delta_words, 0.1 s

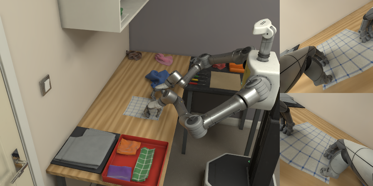R 140 1178 1794, -5 99 -11, -97 -2 24, 39, tips 14 23 134, 25 78 135, 7 78 135, -11 79 131. L 93 1178 1609, 1 99 13, 97 2 -24, 39, tips 14 -23 134, 25 -78 135, 6 -78 135, -11 -78 131. Base. Camera 1195, 0 53 85, 100 0 0

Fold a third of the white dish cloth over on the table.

R right 22 down 3 near 12 tipaway 0 open 1t500499501m500500500 L right 22 down 3 near 13 tipaway 0 open 3t499502501i500500500m500500501r500500500 B500500500
